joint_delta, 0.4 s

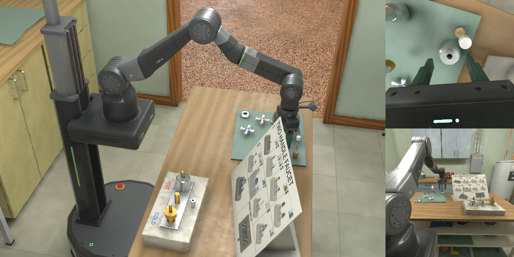R joints 2 61 48 0 71 155, 736 -87 84, 0 0 -100, 39 -92 0, 62. Torso joints 503. Base. Camera 710 -1483 1171, -18 77 -61, 98 22 0

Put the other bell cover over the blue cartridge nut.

R498511509497476503500 B500500500
